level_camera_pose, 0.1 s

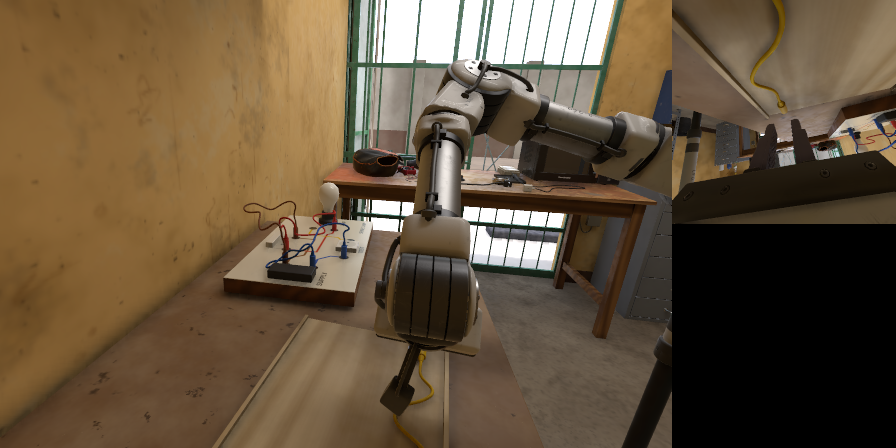R 131 297 423, 22 67 71, -95 0 30, 21. Base. Camera 360, 1 31 95, 100 -3 0
R533574356522567571405500530021 B500500500

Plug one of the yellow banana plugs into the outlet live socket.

R534578360521568571404499529019
